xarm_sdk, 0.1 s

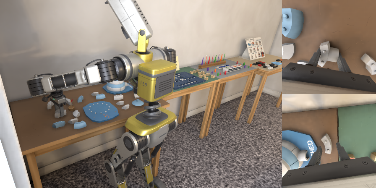R 569 -411 52, 0 0 -100, -1 -100 0, 47. L 444 308 17, 0 0 -100, 100 8 0, 50. Base. Camera -666 698 701, 64 -63 -44, -69 -73 5
right.set_servo_cartesian([569.0, -410.7, 51.8, -179.9, 0.1, -0.3])
right.set_gripper_position(363)
left.set_servo_cartesian([444.5, 308.3, 17.3, -179.9, 0.1, 94.6])
left.set_gripper_position(383)
base.move(0.0, 0.0, 0.0)

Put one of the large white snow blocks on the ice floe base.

right.set_servo_cartesian([569.0, -410.7, 51.9, -179.9, 0.1, -0.3])
left.set_servo_cartesian([436.8, 298.5, 41.3, -179.9, 0.1, 86.3])
left.set_gripper_position(340)
base.move(-0.3, 0.0, 0.0)
